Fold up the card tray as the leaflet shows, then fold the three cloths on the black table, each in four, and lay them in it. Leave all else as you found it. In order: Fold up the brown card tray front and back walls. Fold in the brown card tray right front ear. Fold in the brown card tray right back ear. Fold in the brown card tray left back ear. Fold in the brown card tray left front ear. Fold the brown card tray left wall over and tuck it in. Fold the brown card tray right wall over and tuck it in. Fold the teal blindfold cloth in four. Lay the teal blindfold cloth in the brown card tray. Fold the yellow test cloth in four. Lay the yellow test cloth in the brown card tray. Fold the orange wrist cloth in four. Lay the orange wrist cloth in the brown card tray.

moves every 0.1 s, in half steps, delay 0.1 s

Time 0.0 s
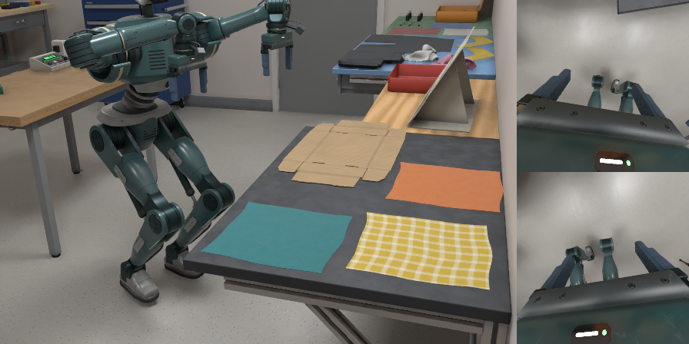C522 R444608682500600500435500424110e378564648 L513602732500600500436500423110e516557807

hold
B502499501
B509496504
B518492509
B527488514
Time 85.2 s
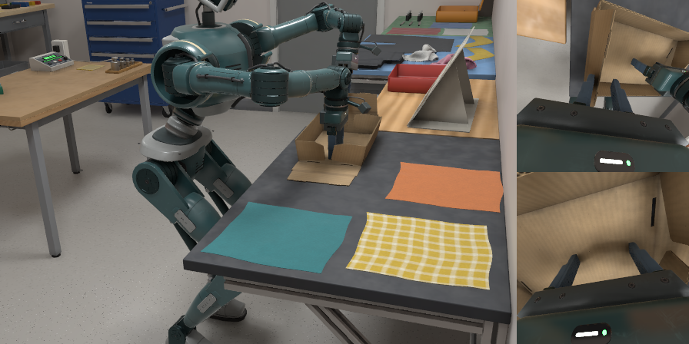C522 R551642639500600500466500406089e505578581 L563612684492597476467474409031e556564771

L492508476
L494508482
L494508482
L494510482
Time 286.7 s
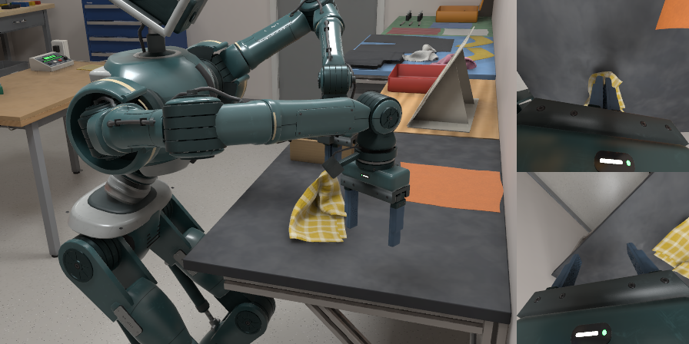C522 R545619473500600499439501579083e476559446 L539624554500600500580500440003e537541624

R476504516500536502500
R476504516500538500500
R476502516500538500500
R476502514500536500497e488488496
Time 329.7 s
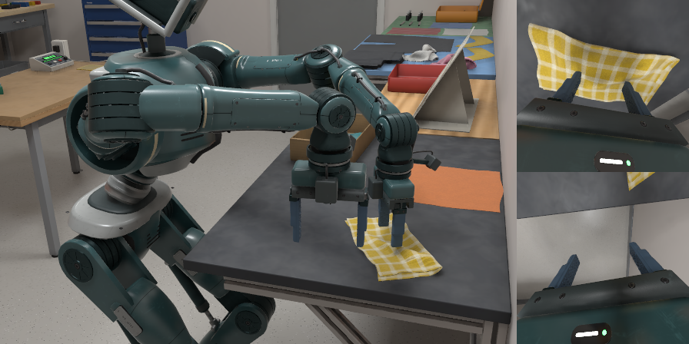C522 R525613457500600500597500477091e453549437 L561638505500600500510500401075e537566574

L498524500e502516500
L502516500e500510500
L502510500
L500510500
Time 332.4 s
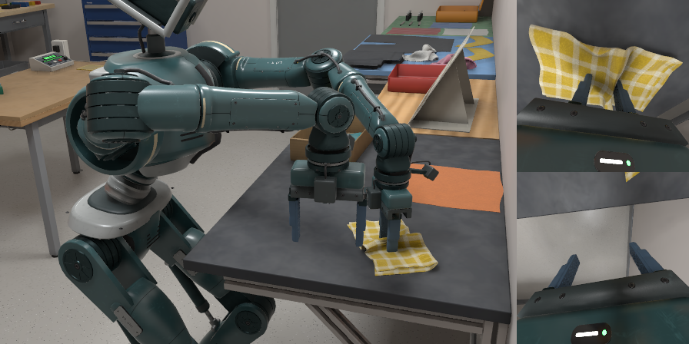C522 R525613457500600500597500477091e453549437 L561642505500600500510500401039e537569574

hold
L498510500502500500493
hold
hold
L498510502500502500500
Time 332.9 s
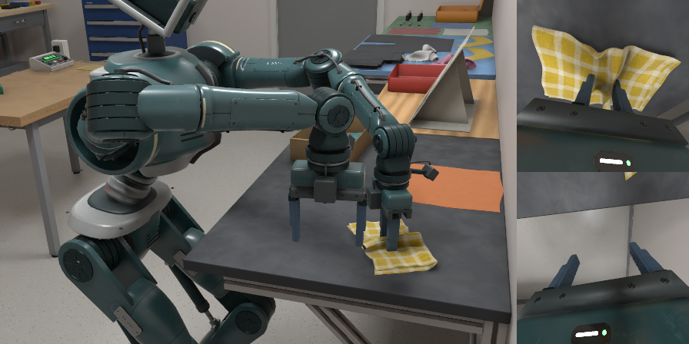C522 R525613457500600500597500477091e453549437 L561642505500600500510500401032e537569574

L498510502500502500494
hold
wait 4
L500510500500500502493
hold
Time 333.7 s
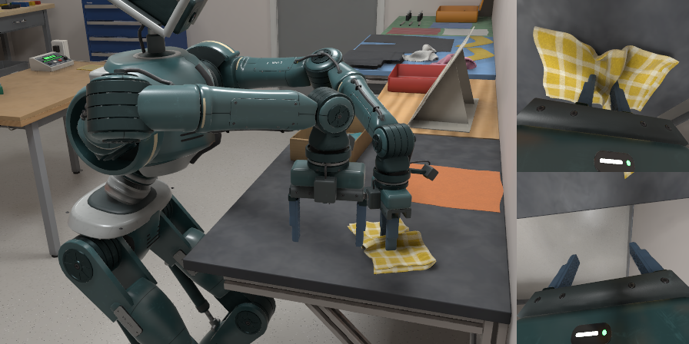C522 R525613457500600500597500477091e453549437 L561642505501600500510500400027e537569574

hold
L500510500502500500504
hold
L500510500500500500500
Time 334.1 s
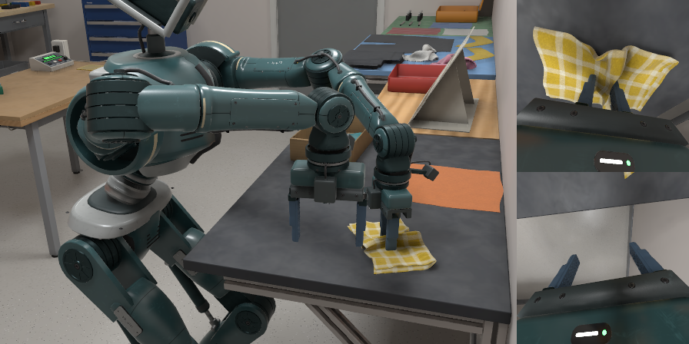C522 R525613457500600500597500477091e453549437 L561642505500600500510500400026e537569574

L498510502500500500510
hold
L500508502502500502490
L500508502500500502490
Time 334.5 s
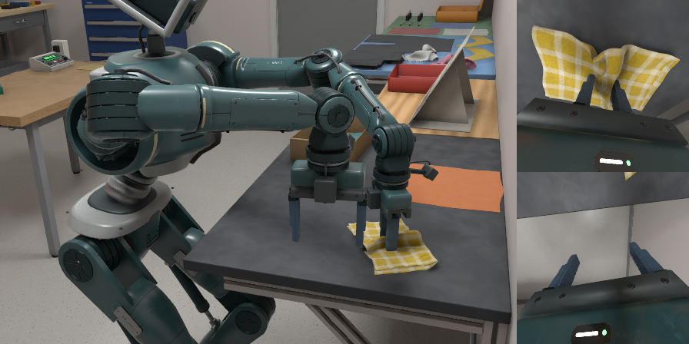C522 R525613457500600500597500477091e453549437 L561642505501600500510500400031e537569574

L500506500500500500490
L498504500500500500490
L498502500502500500491
L500500500500500500494
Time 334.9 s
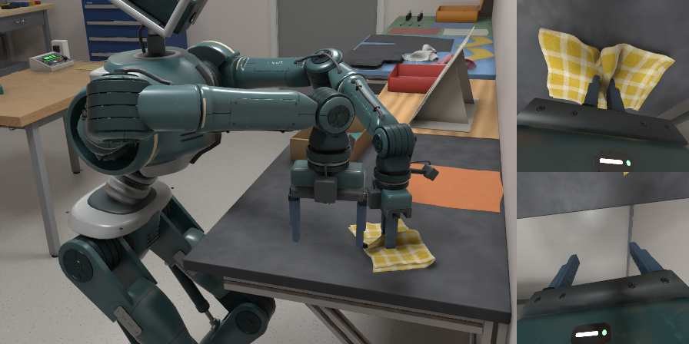C522 R525613457500600500597500477091e453549437 L561642505500600500510500401013e537569574

L500500500500500500494
L500498502
L500490500
L500472500
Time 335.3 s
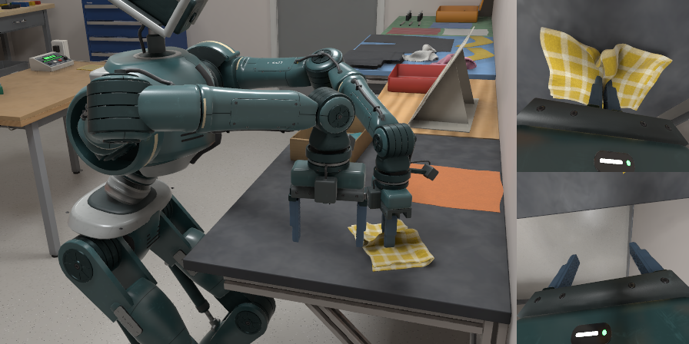C522 R525613457500600500597500477091e453549437 L561642505500600500510500401005e537569574

L500460500
L498454502
L498454500
L498452500e496472502
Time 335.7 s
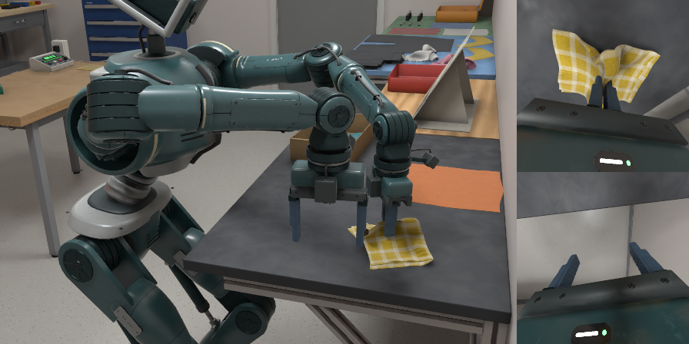C522 R525613457500600500597500477091e453549437 L560634505500600500510500401005e537565575

L498454502e496472502
L496454502e494470504
L496452504500504500500
L494448508500508500500
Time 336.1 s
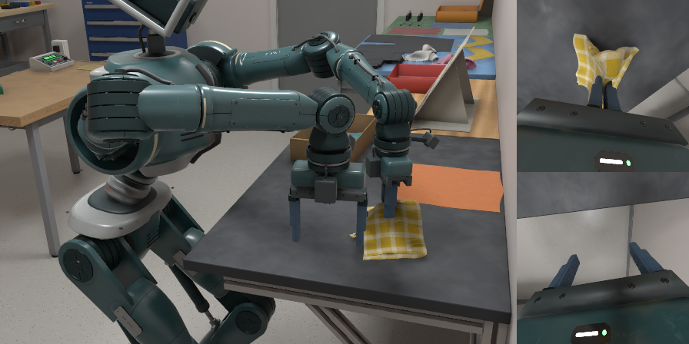C522 R525613457500600500597500477091e453549437 L560624505500600500510500401005e536559576

L492446512500510500500
L490446512500510500500
L492446512500510502500
L492446510500512502500
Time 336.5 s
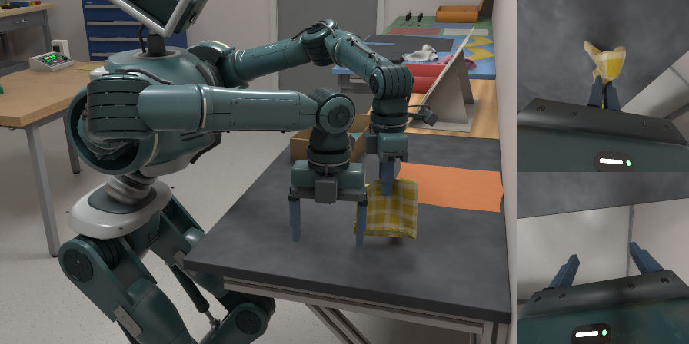C522 R525613457500600500597500477091e453549437 L558613508500600500504500400005e536553579

L494458508500508500500
L496478504
hold
hold
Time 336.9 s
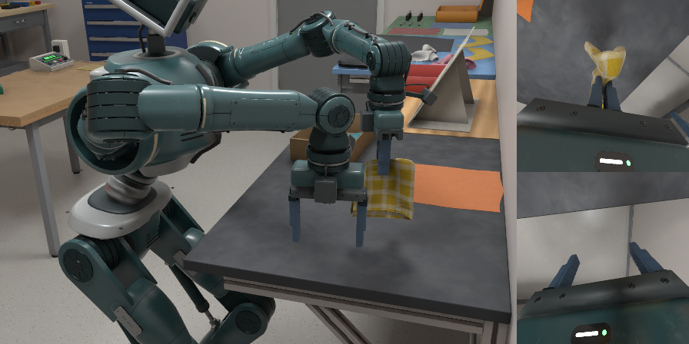C522 R525613457500600500597500477091e453549437 L557604509500600500498500400005e535549582

hold
hold
hold
hold
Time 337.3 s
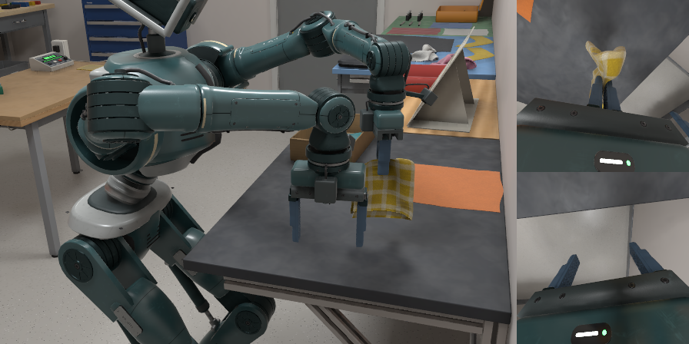C522 R525613457500600500597500477091e453549437 L557604509500600500498500400005e535549581

hold
L500500500500502500500
hold
hold
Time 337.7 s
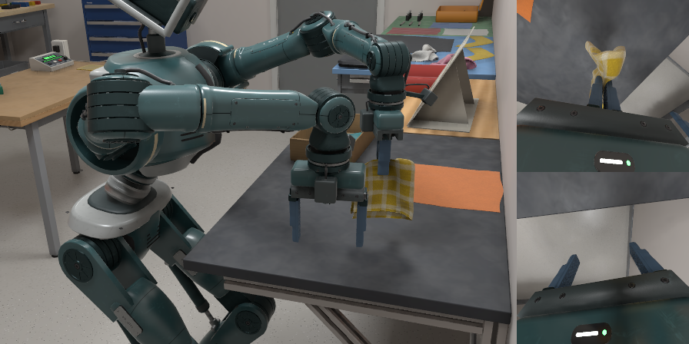C522 R525613457500600500597500477091e453549437 L557605509500600500498500400005e535549581

hold
hold
hold
hold
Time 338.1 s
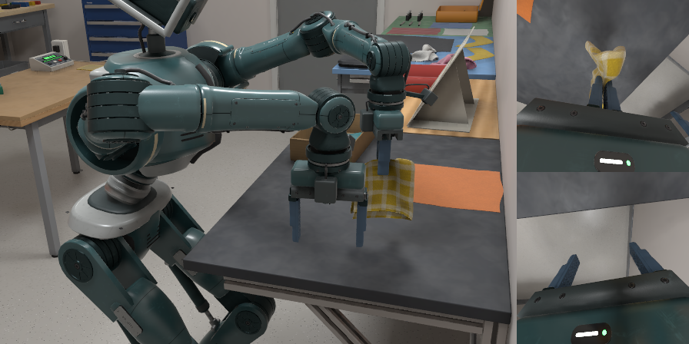C522 R525613457500600500597500477091e453549437 L557605509500600500497500400005e535549581

hold
hold
hold
hold
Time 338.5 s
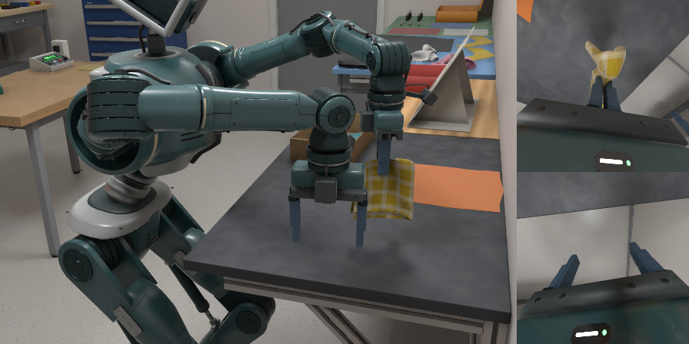C522 R525613457500600500597500477091e453549437 L557605509500600500497500400005e535549581

B500502500
B500506500
B500510500
B500514500
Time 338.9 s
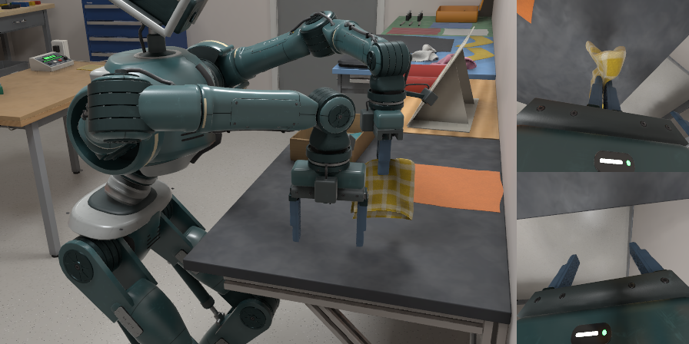C522 R525613458500600500597500477091e453549438 L557605510500600500497500400005e536549582

B500518500
B500522500
B500525500
B500528499
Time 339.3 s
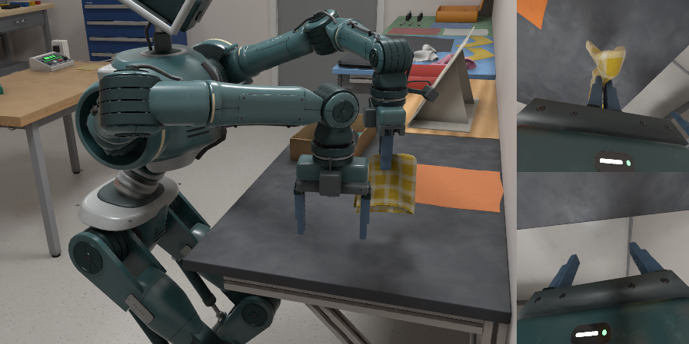C522 R528613464500600500597500477091e456549445 L560605517500600500497500400005e538549589

B500531499
B500533500
B500535500
B500537500
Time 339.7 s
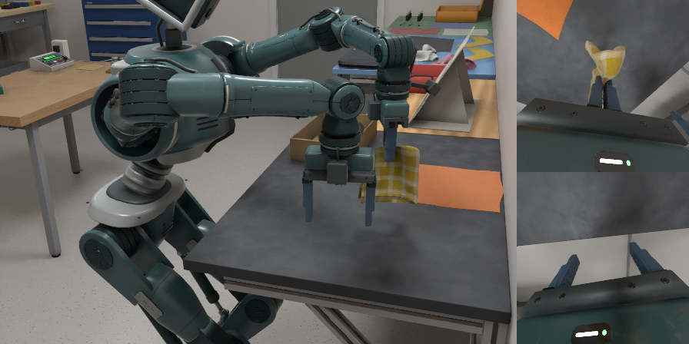C522 R532613476500600500597500477091e460549457 L564604529500600500497500400005e543549601

B500538499
B500538499
L500500500 B500540499
B500540500
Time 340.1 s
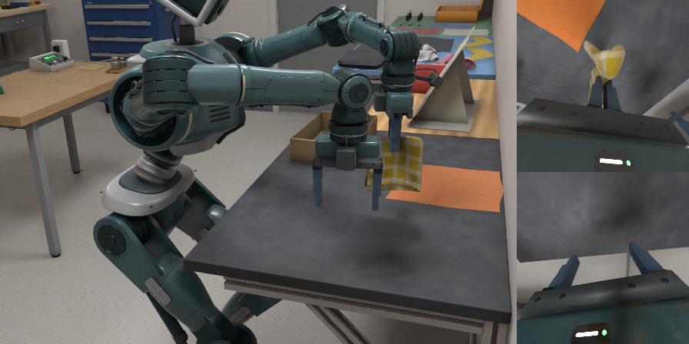C522 R538613491500600500597500477091e466549471 L570604543500600500497500400005e548549615

B500539500
B500537500
B500536500
B500535500
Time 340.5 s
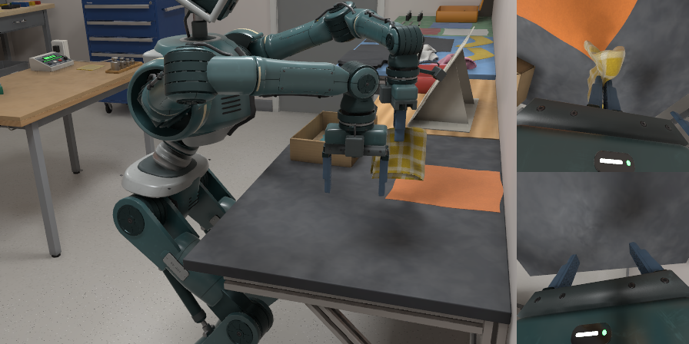C522 R544613506500600500597500477091e472549487 L576605559500600500497500400005e554549631

B500533499
B500530499
B500527500
B500524500
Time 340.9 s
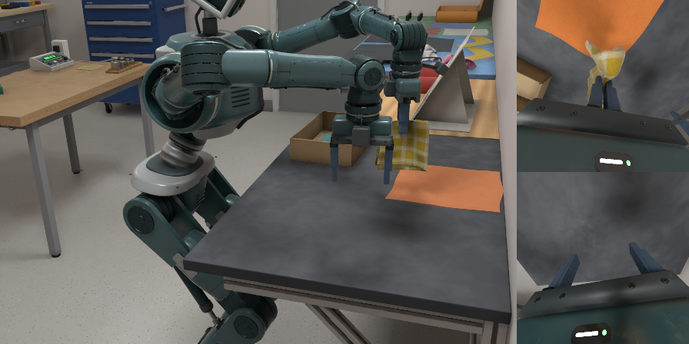C522 R548613519500600500597500477091e477549500 L581605572500600500497500400005e560549644

B500521500
B500517500
B500513500
B500509500
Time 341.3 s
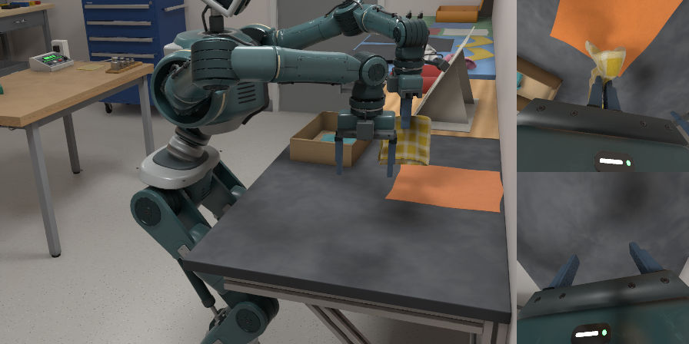C522 R552613528500600500597500477091e480549509 L584605580500600500497500400005e563549653

B500505500
hold
hold
hold
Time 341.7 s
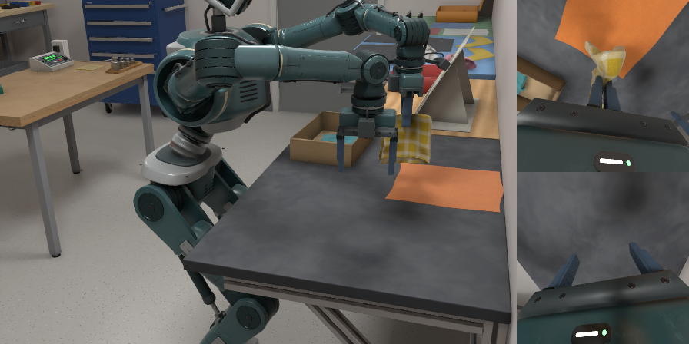C522 R553613530500600500597500477091e481549511 L585605583500600500497500400005e564549655

hold
hold
hold
hold
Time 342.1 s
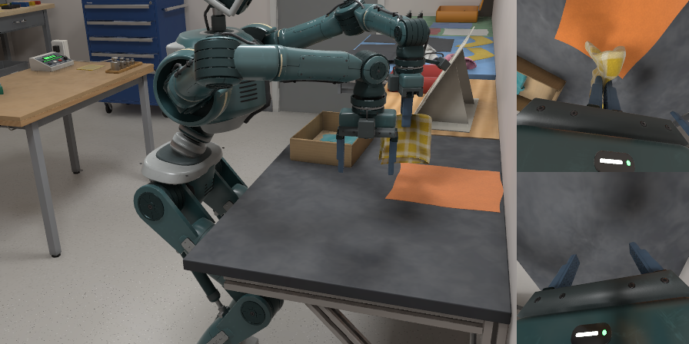C522 R553613530500600500597500477091e481549511 L585605583500600500497500400005e564549655

hold
hold
hold
hold
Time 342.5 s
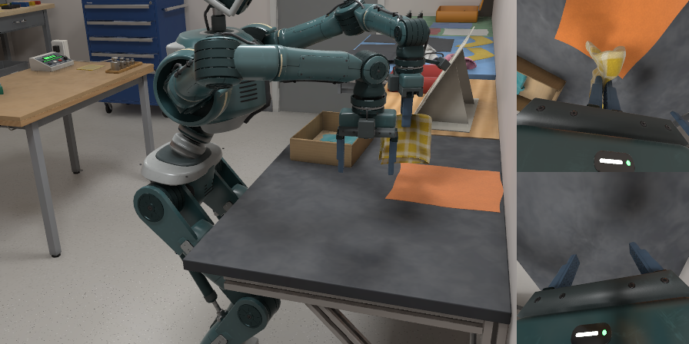C522 R553613530500600500597500477091e481549511 L585605583500600500497500400005e564549655

hold
hold
hold
hold
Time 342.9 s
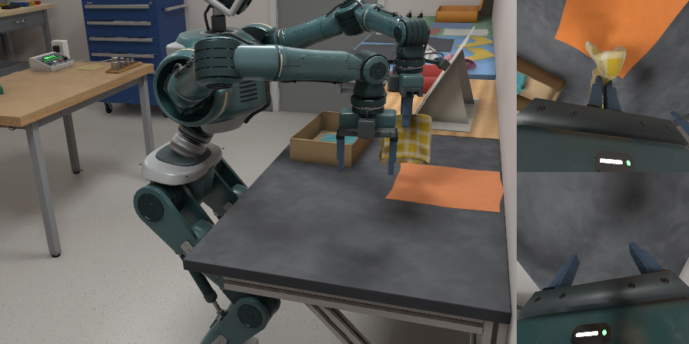C522 R553613530500600500597500477091e481549511 L585605583500600500497500400005e564549655

hold
L466502516500508500500
L432504533500518500500
L416504541500522500500
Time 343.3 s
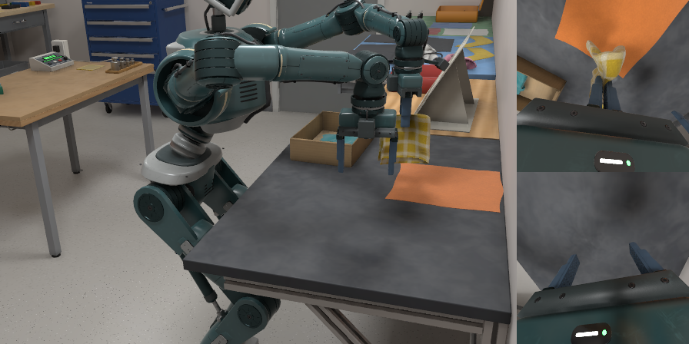C522 R553613530500600500597500477091e481549511 L583605584500600500495500400005e564548657

L414506541500522500500e504474546
L414506539500522500500e500474540
L414506541500522502500e498478534
L416504541500522502500
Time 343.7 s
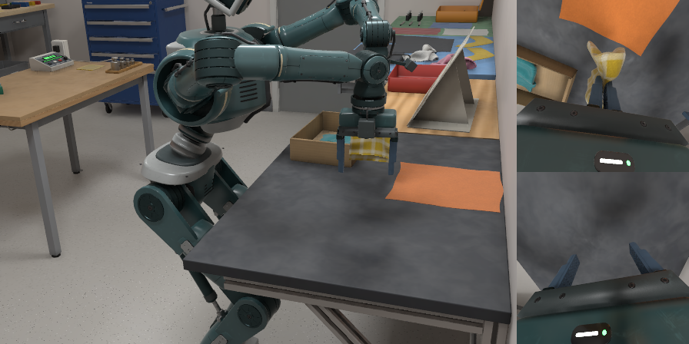C522 R553613530500600500597500477091e481549511 L565606592501600500479500402005e566543667

L418504541500520502500
L416506539500522500500
L418508541502520500500
L428510553502512502500e494484524
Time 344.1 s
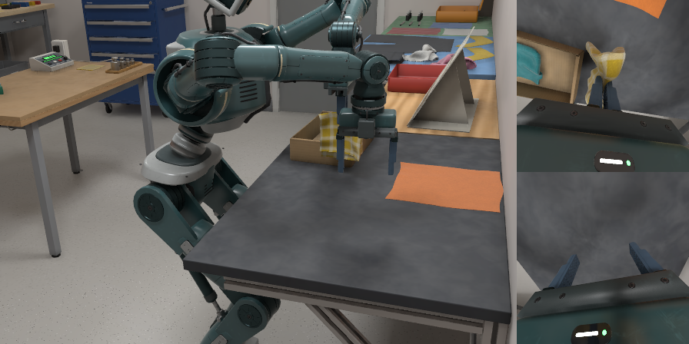C522 R553613530500600500597500477091e481549511 L547607600500600499464499407005e565540673

L445512563500504502500
L473510564496500504500
L497506556490500506500
L512508552486500508500
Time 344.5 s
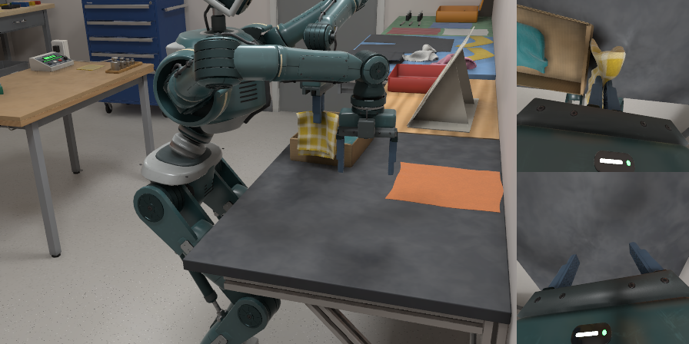C522 R553613530500600500597500477091e481549511 L536610613500600498459498409005e565538681

L518512548484500508500
L520518546482500508500
L518524544480500510500
L516530538478500510500
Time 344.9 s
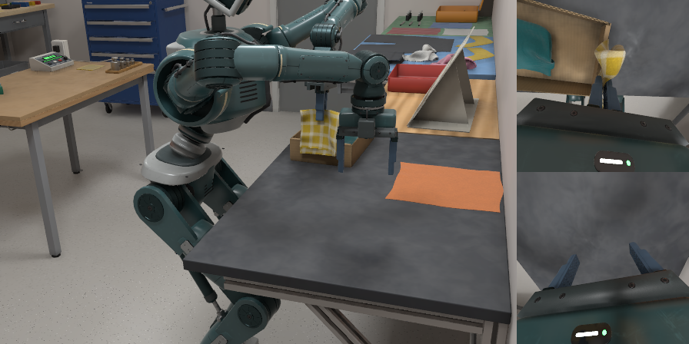C522 R553613530500600500597500477091e481549511 L539612623494599487459485410005e567544700

L514536532478500510500
L512540526480500510500e487550576
L510542522480500510500
L508542520480500508500
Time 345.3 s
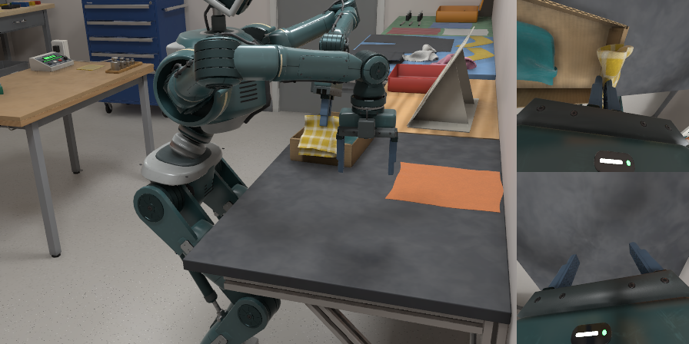C522 R553613530500600500597500477091e481549511 L542619630486595471461468414005e566556718

L506538518482500506500
L504524510490500504500
hold
L502502500
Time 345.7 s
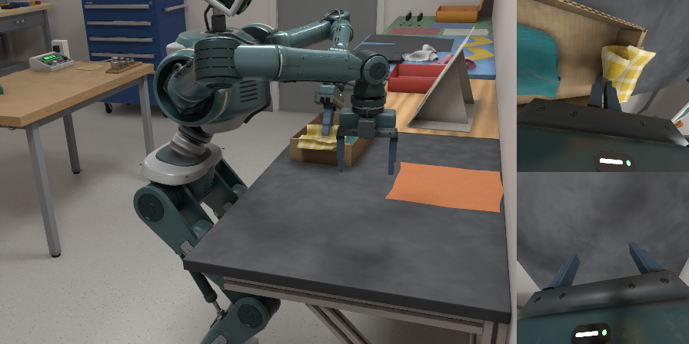C522 R553613530500600500597500477091e481549511 L543627634482590460463456418005e562565729

hold
hold
hold
hold
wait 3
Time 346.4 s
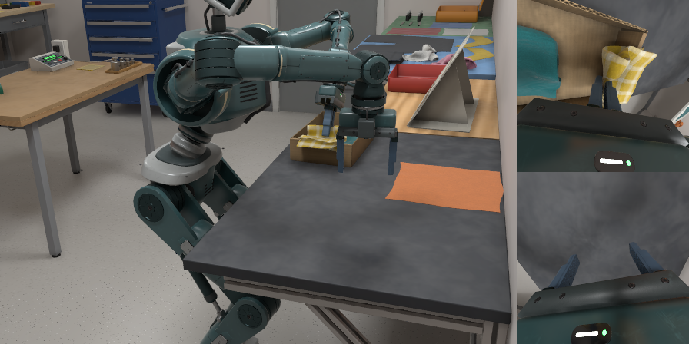C522 R553613530500600500597500477091e481549511 L544627634482590460463456418005e562565729

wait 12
L504510510494500502500
L508522520488500504500
L512526526486500506500
L512524526488500506500
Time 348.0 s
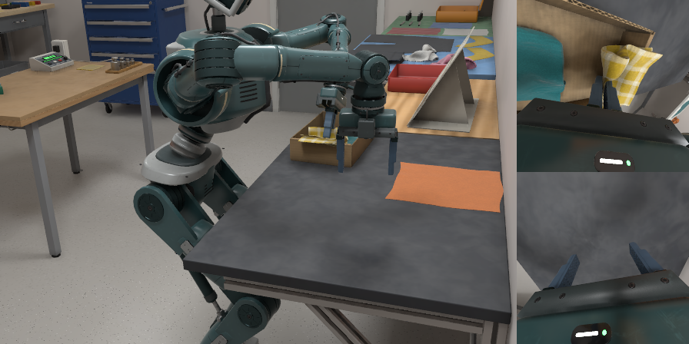C522 R553613530500600500597500477091e481549511 L545630636480587456464451421005e559568734

L512524526490500506500
L512522526492500504500
L512518524492500502500
L510516522494500502500
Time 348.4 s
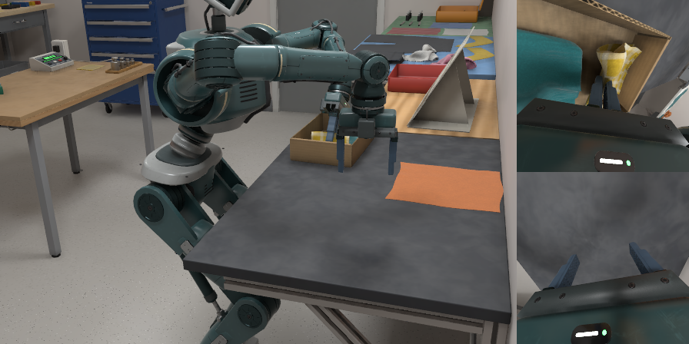C522 R553613530500600500597500477091e481549511 L547635642477583449465444425005e552574742

L508514520
L506510516
L504506510
hold
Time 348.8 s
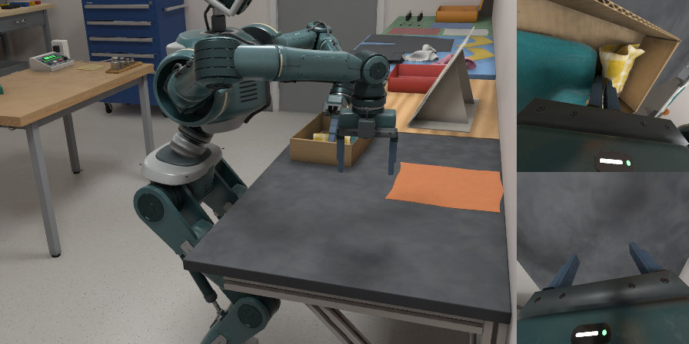C522 R553613530500600500597500477091e481549511 L549637646476582448466442426005e547576746

hold
hold
L498496496500500500509
L498492492500500500518
L498490496
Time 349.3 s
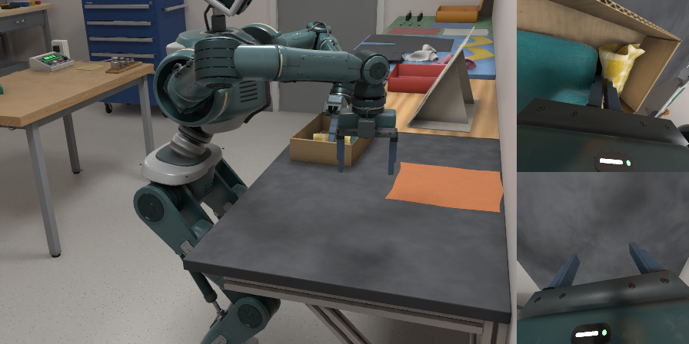C522 R553613530500600500597500477091e481549511 L549637645476582448466443426011e547576746

L502488502500500500509
L506482512
L510478520
L512472528506500498500
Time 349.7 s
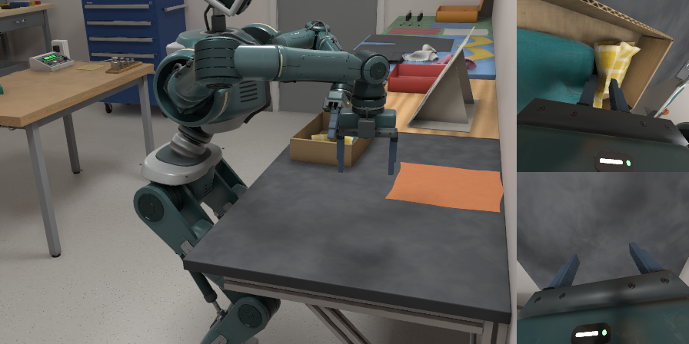C522 R553613530500600500597500477091e481549511 L550634647476582448466443426024e546575747

L514468530512500494500
L514464530518500492500
L512464524524500490503
L504462508530500488503e534466474
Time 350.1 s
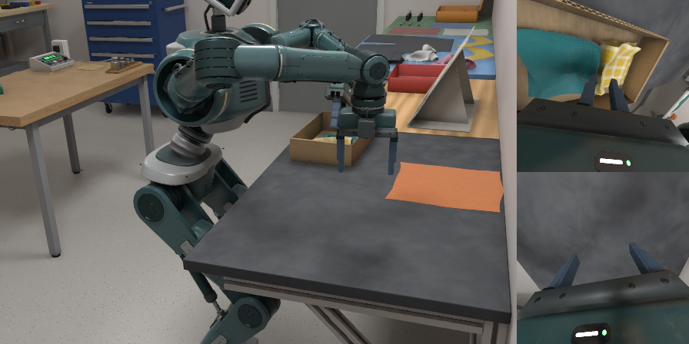C522 R553613530500600500597500477091e481549511 L552627653480587456464452420026e543574749

L496460492534500486500e554448451
L490468478534500484500
L486480468534500484503
L482494462532500486500
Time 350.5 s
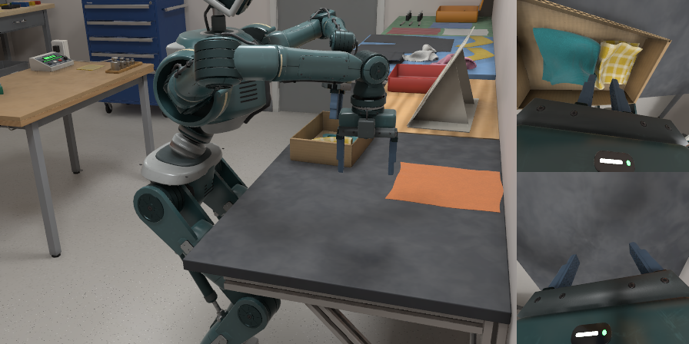C522 R553613530500600500597500477091e481549511 L551620650490597478460476412030e553565740

L482500460530500486500
L488502474518500492500
hold
hold
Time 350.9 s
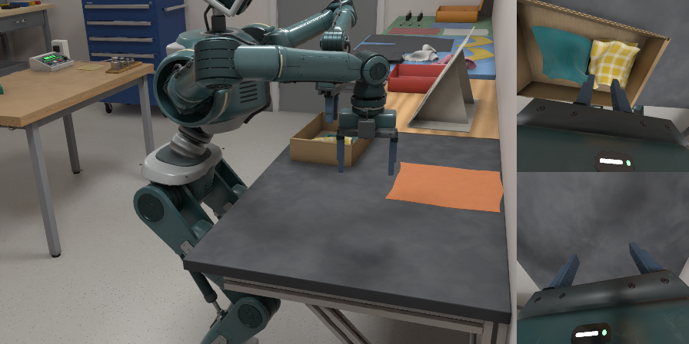C522 R553613530500600500597500477091e481549511 L548619644498600496459495409030e564554720

L500500500
L500500498500504500505
L500504498500518500500
L498510496500532500507
